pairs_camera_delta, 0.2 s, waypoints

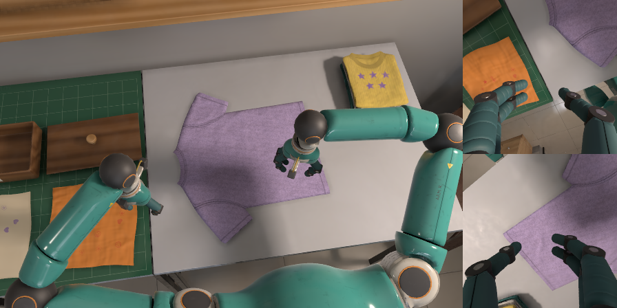R 172 38 1079, 0 42 91, -94 -32 14, 48, tips 0 -38 146, 12 27 147, -12 27 147. L -230 133 1009, -1 42 91, 94 32 -14, 49, tips 0 39 146, 12 -27 147, -12 -27 147. Base. Camera 1140, 0 -42 -91

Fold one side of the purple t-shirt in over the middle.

R: position x=+13 y=+6 z=+13 rotation rx=+0.0 ry=+3.2 rz=+6.8 grip=-15 thumb thumb_x=+0 thumb_y=+12 thumb_z=+0 index index_x=+0 index_y=-4 index_z=+0 middle middle_x=+0 middle_y=-4 middle_z=+0 | L: position x=+27 y=+9 z=+14 rotation rx=+0.0 ry=+3.6 rz=+6.6 grip=-15 thumb thumb_x=+0 thumb_y=-12 thumb_z=+0 index index_x=+0 index_y=+4 index_z=+0 middle middle_x=+0 middle_y=+4 middle_z=+0 | base forward=+0 left=+0 turn_left=+0.0
